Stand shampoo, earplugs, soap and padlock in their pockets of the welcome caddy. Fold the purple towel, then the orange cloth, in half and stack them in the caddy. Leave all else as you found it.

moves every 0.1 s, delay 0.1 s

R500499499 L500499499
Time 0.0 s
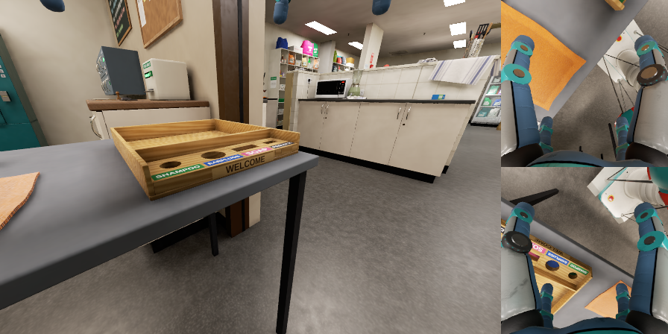C522 R518481298500600501415500447126t500427623i572500623m500572623r428500623e580448329 L441484287501600500585500552126t500573623i573500623m500427623r427500623e393443236

R501496499 L501495499
R501488499e495500504 L501488499e499500503
R501479499e492496506 L501479498e499496504
R500475499e492490504 L501475499e501490503
R501474499e493488502 L501474499e502488503
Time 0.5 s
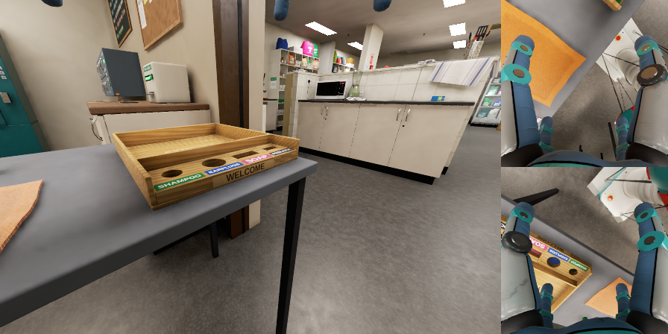C522 R518480298500600501415500447126t500427623i572500623m500572623r428500623e578452331 L442483287501600500585499552126t500573623i573500623m500427623r427500623e393447237

R501475499e494488502 L501475500e502487502
R500480499e496488502 L500480500e501489502
R500488500e497492502 L500489500e499494502
R500496500e498499502 Le500499502
hold
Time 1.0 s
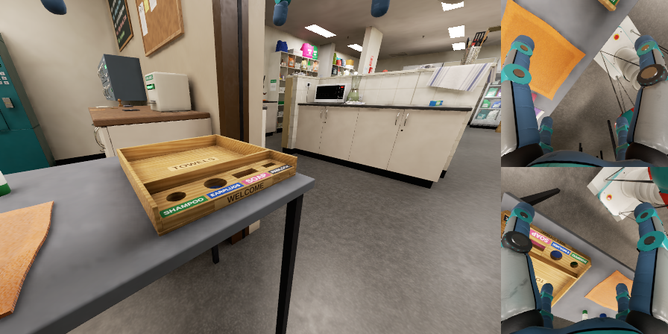C522 R518482298500600501415500447126t500427623i572500623m500572623r428500623e575457332 L441485287501600500585499553126t500573623i573500623m500427623r427500623e393452238

hold
hold
hold
R506499510500496500500t500507500i493500500m500493500r507500500e515497496 L489503495500495500500t500492500i492500500m500508500r508500500e491495489
R512499522500492500500t500512500i488500500m500488500r512500500e531494491 L476509491500490500500t500488500i488500500m500512500r512500500e482495479
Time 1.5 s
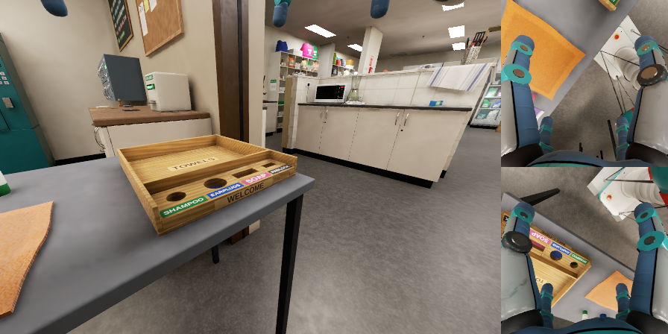C522 R518482299500600501416500446126t500428623i572500623m500572623r428500623e575457332 L441485287501600500585500553126t500573623i573500623m500427623r427500623e394452238

R518498531500488500500t500511500i489500500m500489500r511500500e540492486 L466513486501486500500t500489500i489500500m500511500r511500500
R522498537500485500500t500509499i490500499m500490499r510500499e542491482 L461516484500484500500t500491499i489500499m500511499r511500499
R522499540500485500500t500506500i490500500m500490500r510500500e537495483 L458518484500483500500t500494500i489500500m500511500r511500500
R522499539500485500500t500505500i489500500m500489500r511500500 L458518484500483500500t500495500i489500500m500511500r511500500
R518499531500487500500t500505500i488500500m500488500r512500500 L457518484500482500500t500495500i488500500m500512500r512500500
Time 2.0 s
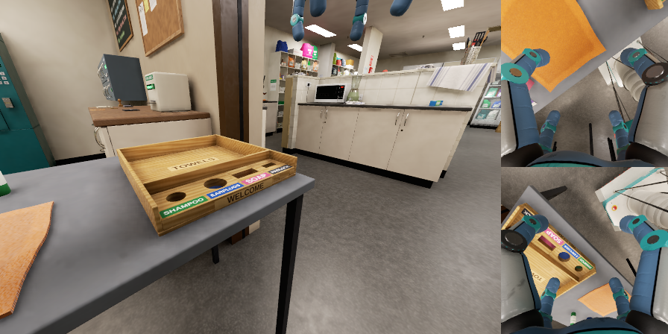C522 R528482318500600500431500428099t500443623i555500623m500555623r445500623e595454325 L421494280501600500566499575098t500557623i554500623m500446623r446500623e381454224

R513499521501491500500t500506500i489500500m500489500r511500500 L457518484500482501500t500494500i488500500m500512500r512500500
R506498510501495500500t500508500i489500500m500489500r511500500 L458517484500483501500t500492500i488500500m500512500r512500500
R502498503t500508500i494500500m500494500r506500500 L458517484500483500500t500491500i495500500m500505500r505500500
Rt500509500i495500500m500495500r505500500 L457518484500482500500t500491500i495500500m500505500r505500500
Rt500508500i496500500m500496500r504500500 L458518484500482500500t500492500
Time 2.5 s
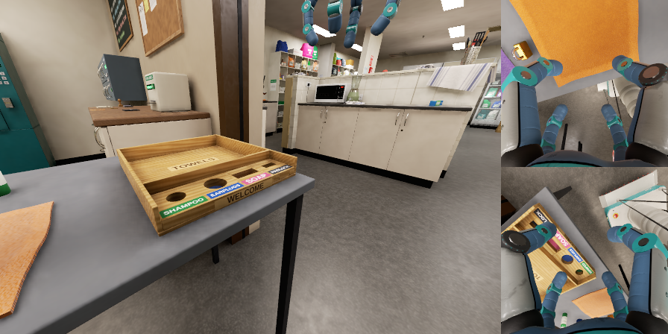C522 R533482327500600500440500420073t500455623i541500623m500541623r459500623e600456323 L395506270500600500534500594071t500545623i540500623m500460623r460500623e371461203

Rt500500499i497500500m500497500r503500500 L458517484500483501500t500497500i493500499m500507499r507500499
Rt500509498i483500496m500483496r517500496 L458518484500483501500t500486497i477500493m500523493r523500493
Rt500504500i498500500m500498500r502500500 L458518484500482500500t500497499i497500499m500503499r503500499
L458518484500482500500t500498500i505500501m500495501r495500501
Rt500501501 L458518484500483500500
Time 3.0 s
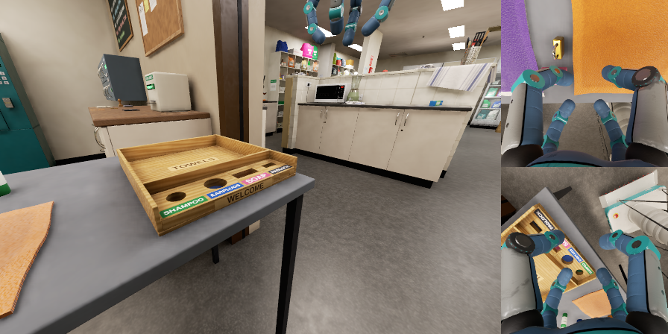C522 R533482327500600500440500420056t500463623i532500622m500532622r468500622e600456323 L374515262500600500504500600049t500535622i527500621m500473621r473500621e368464192

L460517485500484501500
L467513487500487501500
L477509491501490500500
L488504495
L497500498
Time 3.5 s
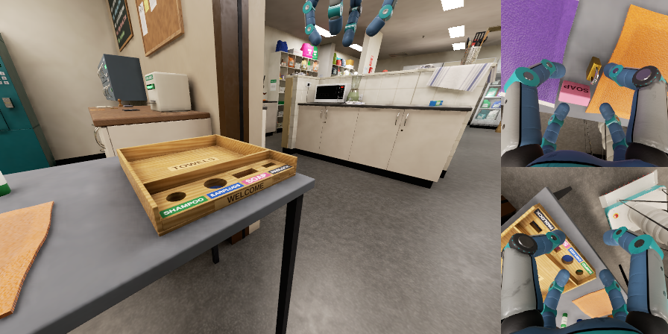C522 R533482327500600500440500420060t500463623i536500623m500536623r464500623e600456323 L356523256500600501479499598060t500537623i537500623m500464623r464500623e367467184

L501498499500500501500
hold
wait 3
R501498499
R501497498 L501497500
hold
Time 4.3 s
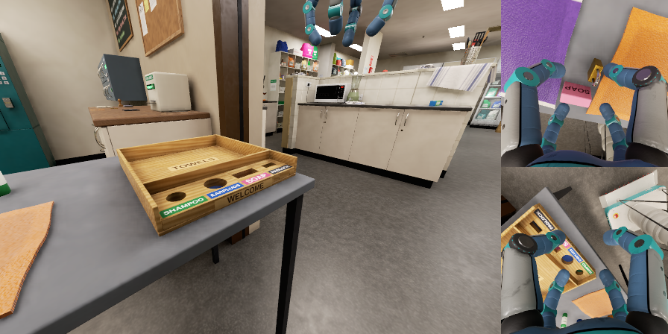C522 R533482327500600500440500420060t500463623i536500623m500536623r464500623e600455323 L356523255500600501479499598060t500537623i537500623m500463623r463500623e367467184

hold
hold
B504500496
B515500484
B529499466
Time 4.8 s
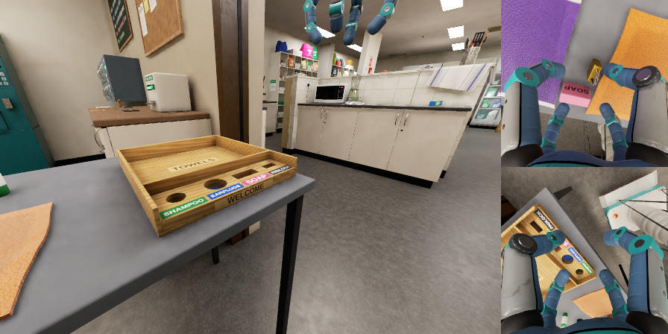C522 R533481326500600500440500420060t500463623i536500623m500536623r464500623e600456323 L356522256499600501479499598060t500537623i537500623m500463623r463500623e368467183

B542498451
R500500502 L500500503 B551497441
B554496438
B553494443
B547493458
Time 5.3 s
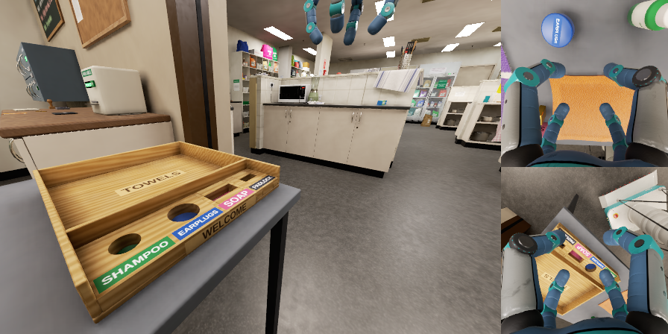C522 R533481326500600500440500420060t500463623i536500623m500536623r464500623e600455323 L356523256500600501479499598060t500537623i537500623m500463623r463500623e367467185

B535492480
L500498497 B521490502
R502497496 L501496494
R501497496
hold
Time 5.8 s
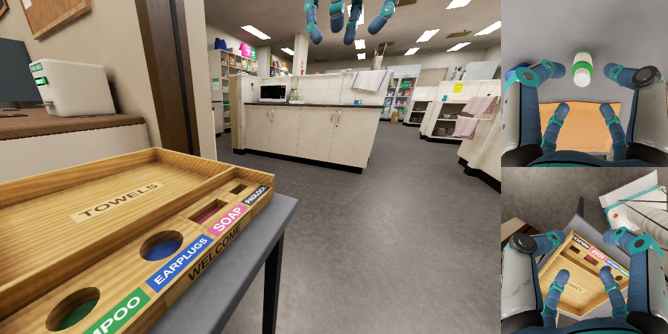C522 R533481326500600500440500420060t500463623i536500623m500536623r464500623e600455323 L356523255499600501479499598060t500537623i537500623m500463623r463500623e367467184

hold
hold
hold
hold
hold
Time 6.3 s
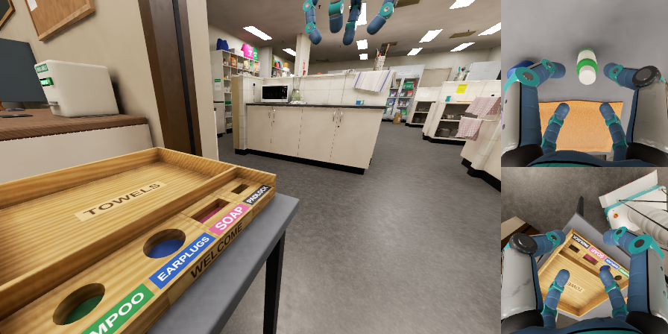C522 R533481326500600500440500420060t500463623i536500623m500536623r464500623e600455323 L356523256500600501479499598060t500537623i537500623m500463623r463500623e367467184

L501499499
hold
L501503500t500496500i495500500m500505500r505500500 B500500500
L502514501
L504523500t500496500
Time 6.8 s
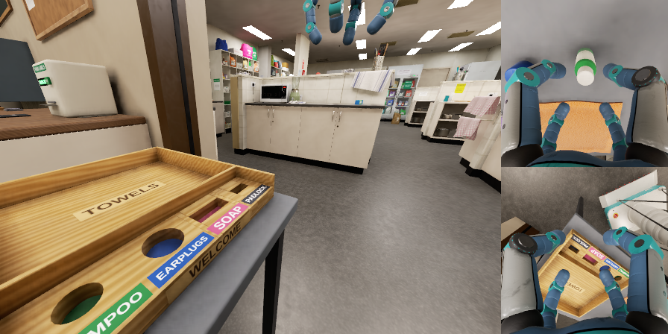C522 R533481326500600500440500420060t500463623i536500623m500536623r464500623e600455323 L356526256499600501479499598054t500534623i534500623m500466623r466500623e367468185

L502527501t500496500i495500500m500505500r504500500
L501526500499500499500t500496500i496500500m500504500r504500500
L501523498t500496500i496500500m500504500r504500500
L501518498t500496500i496500500m500504500r504500500
L500508499t500496500i496500500m500504500r504500500
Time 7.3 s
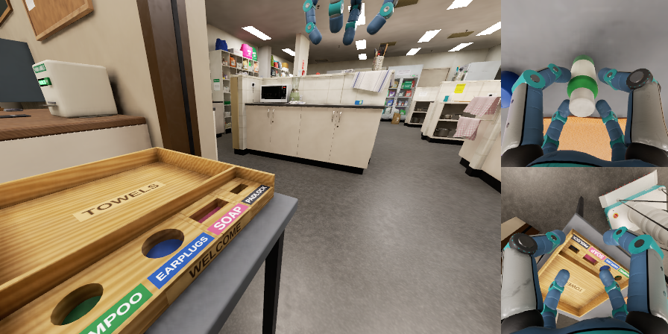C522 R533481326500600500440500420060t500463623i536500623m500536623r464500623e600455323 L357539256501600500479500598043t500528623i528500623m500472623r472500623e367474186

R500499500 Lt500496500i496500500m500504500r504500500
Lt500496500i496500500m500504500r504500500
Lt500496500i495500500m500504500r504500500
Lt500496500i498500500m500504500r504500500
Lt500501500i501500500m500504500r504500500
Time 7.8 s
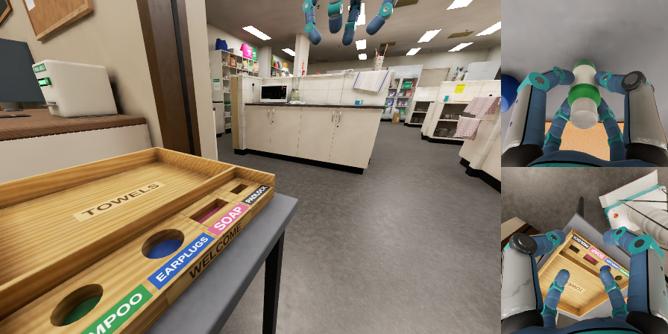C522 R533481327500600500440500420060t500463623i536500623m500536623r464500623e600455323 L357540256500600500479500598033t500524623i524500623m500477623r477500623e367474186

Lm500505500r504500500
Lm500505500r504500500
Lm500499500r505500500
L502494500r505500500
L508484501t500497499i496500498m500504498r503500498
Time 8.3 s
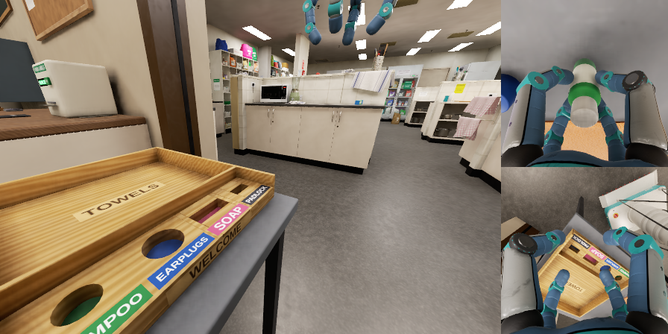C522 R533481327500600500440500420060t500463623i536500623m500536623r464500623e600455323 L357540256500600500479500598032t500525623i526500623m500480623r481500623e367474186

L518476503t500494498i491500497m500510496r507500496
L533475505i490500497
L544479507t500494498i490500497m500509497r508500497
L549485508500499500500t500493497i488500496m500510496r509500496
L551489508t500492497i487500495m500511496r510500495
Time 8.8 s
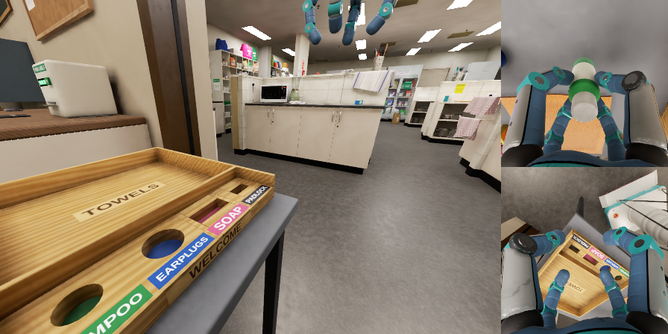C522 R533481327500600500440500420060t500463623i536500623m500536623r464500623e600456323 L373529259500600500479500598027t500524623i524500623m500483622r483500622e367470187

L551491508t500491496i485500494m500512494r512500494e502497519
L551492509t500490496i484500493m500514493r513500493e503496523
L551492508i483500493
L551492508t500490496
L551491508501499500500
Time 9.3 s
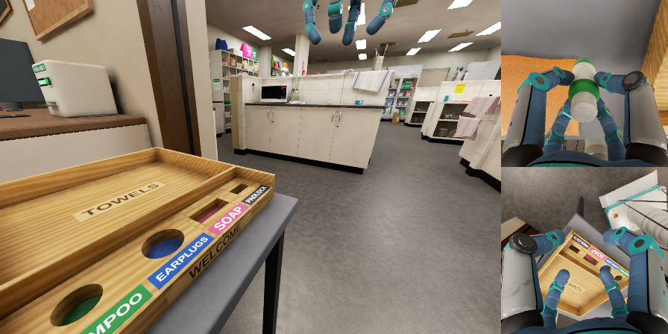C522 R533481327500600500440500420060t500463623i536500623m500536623r464500623e600455323 L403525264500600500478500598026t500523622i524500623m500484622r484500622e369469202

L551491508
L550492508
L550492508
L551492508500499499500e521494540
L551492508
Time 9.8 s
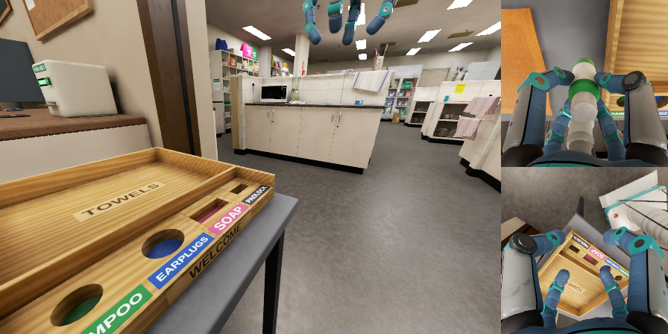C522 R533481327500600500440500420060t500463623i536500623m500536623r464500623e600456323 L428521269500600500477500597026t500523622i524500623m500484622r484500622e375468218

L551493508
L551496508
L550500508i483501493r512501494
L543507506
L527514504i483501493r512501494
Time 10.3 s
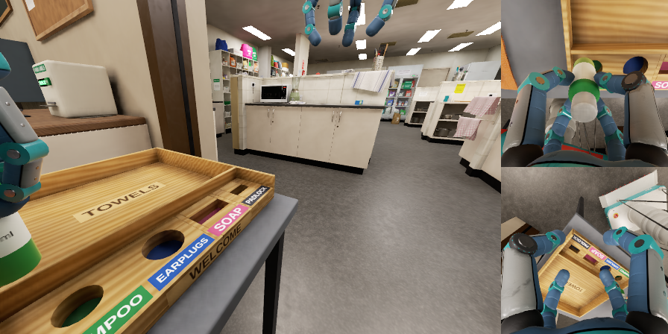C522 R533482327500600500440500420060t500463623i536500623m500536623r464500623e600456323 L458522274500600500476500597026t500523622i524500623m500483622r484500622e393467243

L513518501i483501493m499514493r512501494
L504516500i483501493m499514493r512501494
L501511499i483502493m499514493r512501495
L500504499i483502493m499514493r512502495
L500500499i483502493m499514493r512502494
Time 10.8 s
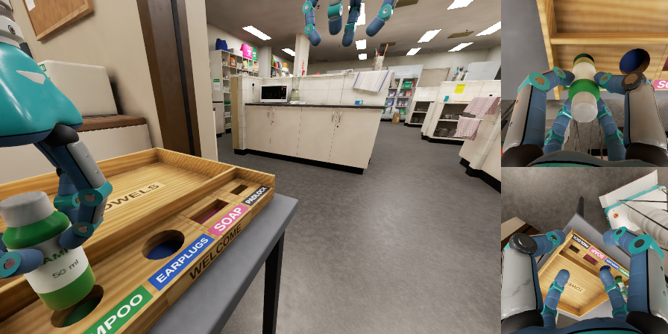C522 R533482327500600500440500420060t500463623i536500623m500536623r464500623e600456323 L461529275500600500476500597026t500523622i524500623m500484622r484500622e396472245

Li483502493m499514493r512502494
Li483502493m499514493r512502494
L501500499i483502493m499514493r512502494
L502504499i483502493m499514493r512502494
L502507499t500489496i483502493m499514493r512502494
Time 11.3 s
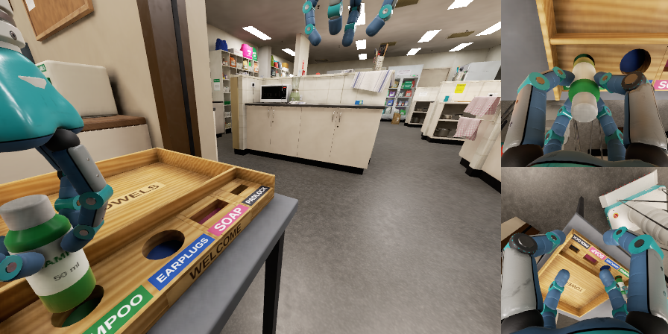C522 R533482327500600500440500420060t500463623i536500623m500536623r464500623e600456323 L461530275500600500476500597026t500523622i524500623m500484622r484500622e396472245

L501509499i483502492m499514493r512502494
L501509499i483502492m499514493r512502494
L501509499i483502492m499514493r512502494
L500508499i483502493m499514493r512502495
L500506499i483502493m499514493r512502495
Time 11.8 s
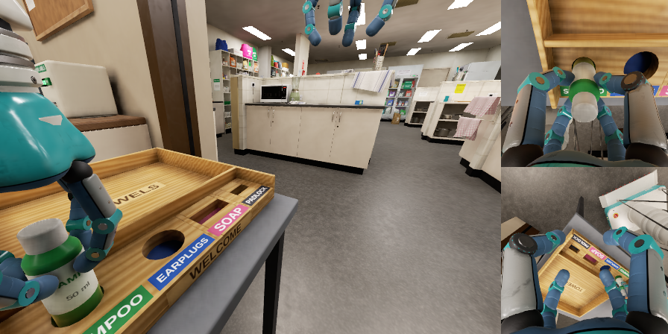C522 R533482327500600500440500420060t500463623i536500623m500536623r464500623e600456323 L461535274500600500476500597026t500523623i524500623m500483622r484500622e396475246

L500504500i483502492m499514493r512502494
Li483503492m499514493r512503494
L501499499i483503493m499514493r512503494
Li483503493m499514493r512503494
Lt500489495i483503493m499514493r512503494
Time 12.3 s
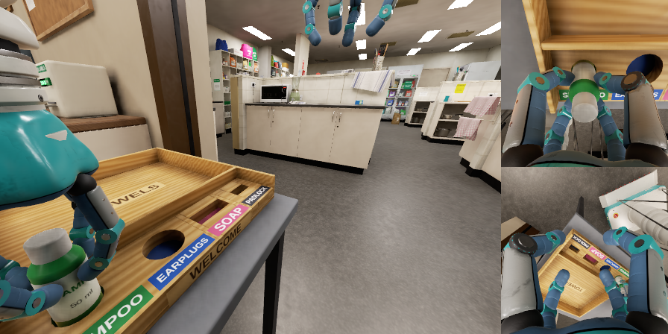C522 R533482327500600500440500420060t500463623i536500623m500536623r464500623e600456323 L461537275500600500476500597026t500523623i524500623m500483622r484500622e396477246

Lt500493497i490502496m499509496r507502497
Lt500499500i498500500m500502500r501500500
Lt500501500i501500500m500499500r499500500
L500497500t500503500i502500500m500498500r498500500
L500491500t500503500i503500500m500497500r497500500
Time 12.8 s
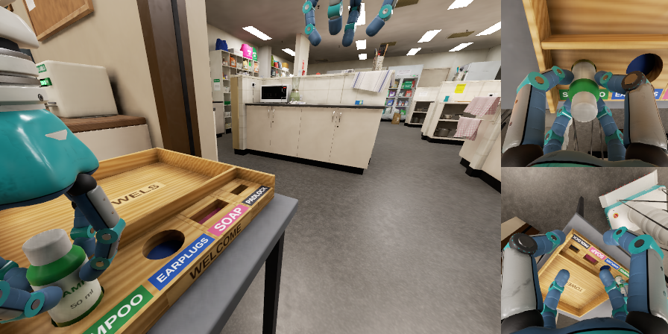C522 R533482327500600500440500420060t500463623i536500623m500536623r464500623e600456323 L461537275500600500476500597030t500525623i526500623m500482623r482500623e396477246

L500479499t500506500i506500500m500491500r491500500
L499466499t500514500i514500500m500481500r481500500
L497455498t500512500m500482500r481500500
L491452495i508500500m500486500
L479457490
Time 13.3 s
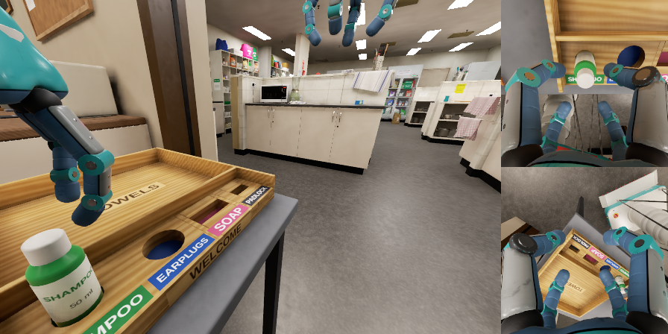C522 R533482327500600500440500420060t500463623i536500623m500536623r464500623e600456323 L459518274500600500476500597062t500539623i539500623m500464623r463500623e394466243

L467468486r497500500
L458485482
L454499480
L453507480
L454510480500499500500
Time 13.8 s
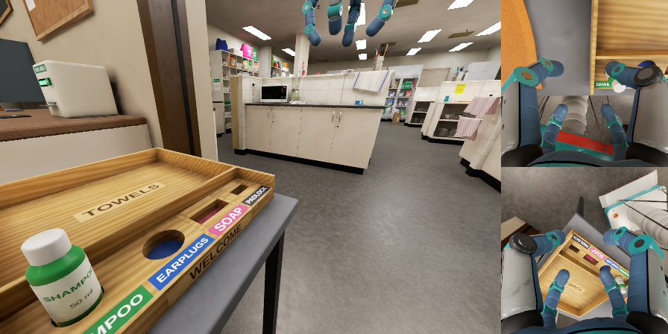C522 R533482327500600500440500420060t500463623i536500623m500536623r464500623e600456323 L437512264500600501476500597066t500539623i539500623m500461623r461500623e378464223

L454512480e478505453
L454512480
L454512480
L453512480
L453512480
